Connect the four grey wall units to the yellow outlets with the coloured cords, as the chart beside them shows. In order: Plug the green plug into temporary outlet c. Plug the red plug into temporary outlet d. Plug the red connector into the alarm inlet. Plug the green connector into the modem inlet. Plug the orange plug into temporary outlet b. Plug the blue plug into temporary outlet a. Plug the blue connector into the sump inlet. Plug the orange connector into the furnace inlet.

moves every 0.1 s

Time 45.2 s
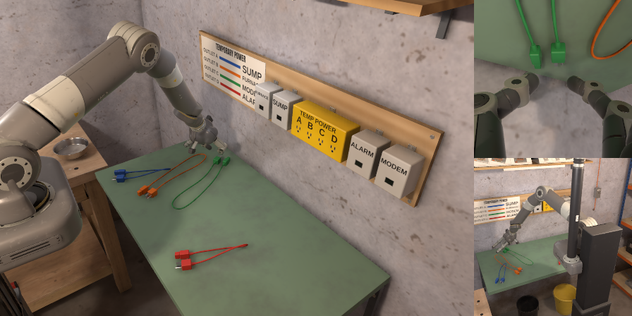C534 R477700558527586544415499552035t500470676i530623659m500528678r470623659e439566465

R498513503504498499500e460504529
R497512502503498500500e447507534
R498510504503498499500e446514532
R501510506504498498500e457519525
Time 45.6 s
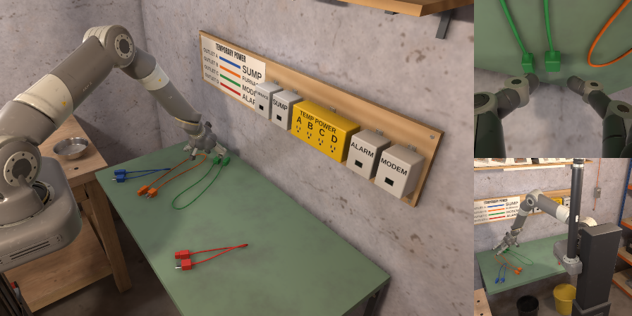C534 R475706559526583549413497549035t500470676i530623659m500528678r470623659e420569477

R502510506504497498500e470521518
R501511505504497498500e479520513
R500516505504498498500e487523510
R501521506503499498500
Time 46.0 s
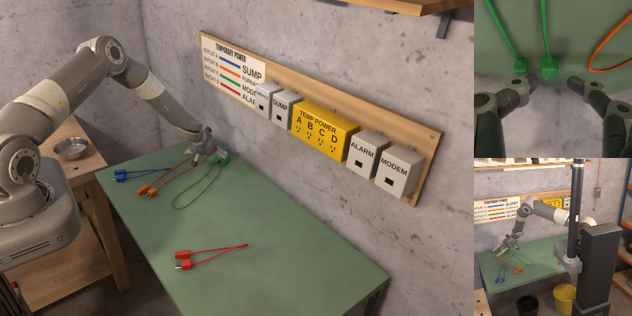C534 R476712562525580555411497546035t500470676i530623659m500528678r470623659e411578483

R501521505502499498500
R501515504
R501509502501500500500
hold
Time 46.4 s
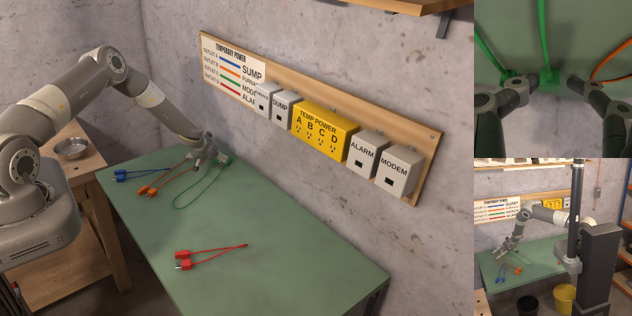C534 R476716564526578557411497545034t500470676i530623659m500528678r470623659e410586485

hold
hold
R500504499i500502498r500502498
R501505498t500504500m500495500
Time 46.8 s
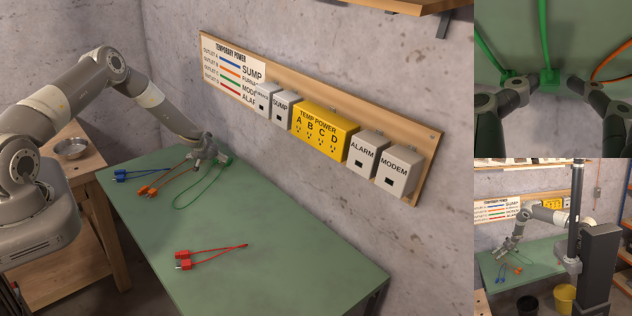C534 R477716563526578557411497545034t500471675i530623659m500528678r470623659e410586485

R501505497
Rt500504500
Rt500504500m500495500
R499505498m500495500
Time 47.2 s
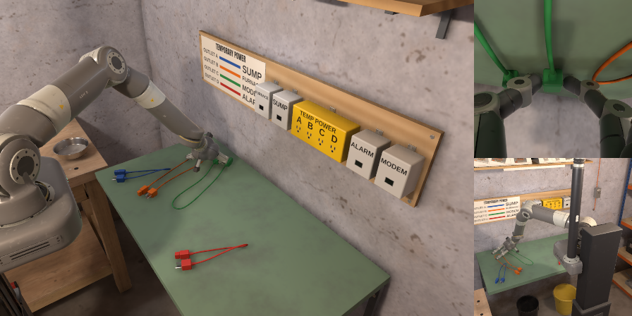C534 R477716563526578557411497545025t500474675i530623659m500522678r470622659e410586485

Rt500504500
Rm500499500
R498504499t500510497i500500499m500484494r500501499
R497499498t500521491i500497503m500467484r500498502
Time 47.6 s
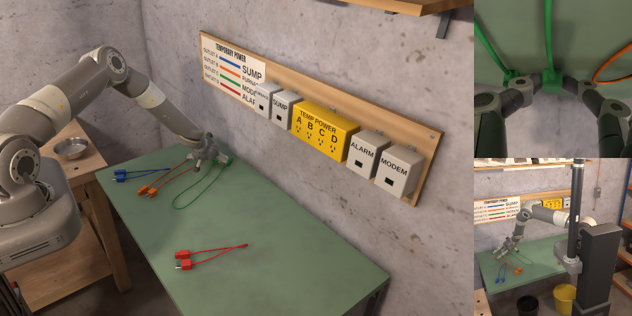C534 R477716563526578557411497545020t500476676i530622660m500519678r470621660e410586485

R497491497t500531486i500493506m500455474r500494505
R499477495499500500500i500492507r500492507
R500466493t500527488i500491507m500460478r500491507
R503460485496501498500t500521491i500492506m500467483r500492506
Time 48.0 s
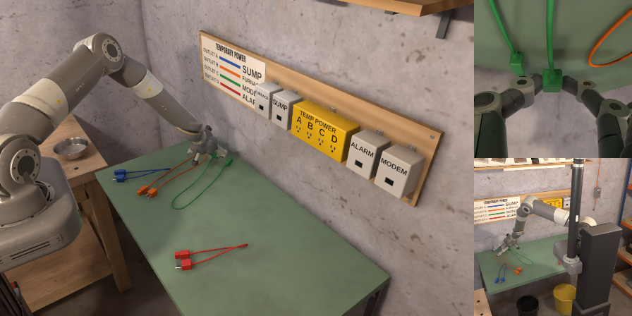C534 R477706560527579556411498545018t500477675i530613667m500518677r470613667e409577483

R507459477492503496500t500524489i500494504m500463480r500494504
R511465470488505493500t500527488m500459477r500497502
R514473465485506492500t500529487m500457475
R516476464485506492500i500497502r500498501e544462465
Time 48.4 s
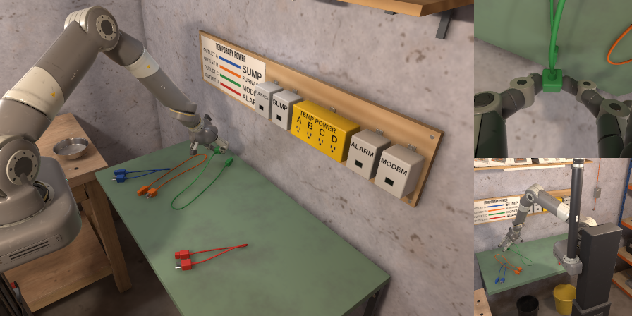C534 R482692547539584539415516551018t500477675i530608670m500518677r470608670e412559476

R520473463485506491500i500496502e533469469
R516476460484505491500e516477479
R514477462485505490500r500497502e503483488
R516477463485506490500i500497502r500496502e494486493
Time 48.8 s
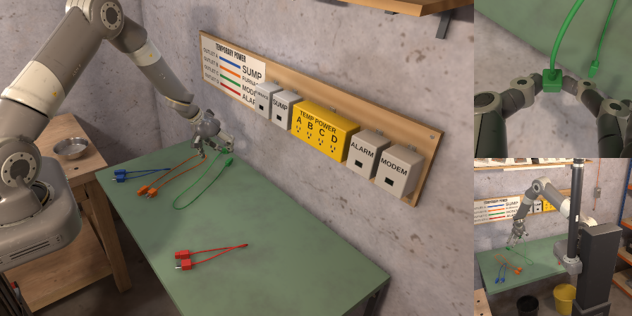C534 R490681530553583518423538551018t500477675i530603673m500518677r470605672e420548466

R518478462485506490500i500496502r500497502e489490497
R518477460485505489500e487491499
R518476460486504488500i500498501r500498501
R518476460486505488500i500498501r500500499
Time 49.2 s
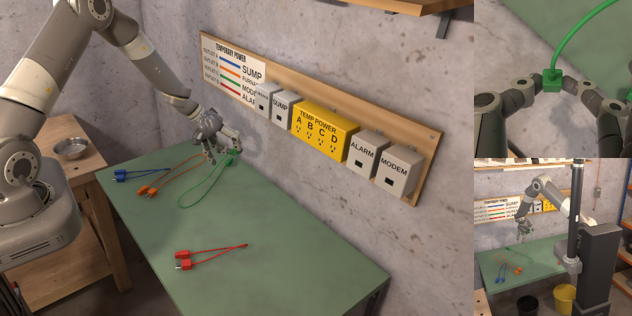C534 R498671512566575498434560545018t500477675i530600675m500518677r470601674e414543465

R518477460486505488500
R519477459487504487500r500499500
R519476459487503487500r500495502
R518476459487502487500
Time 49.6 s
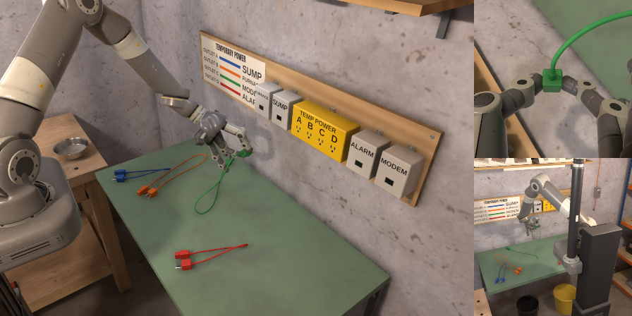C534 R506660494578560481448578535018t500477675i530598675m500518677r470599674e408541466

R518477459488502487500i500499500r500494502
R519477458489502486500
R519477458489501486500
R519479458490500487500i500498501
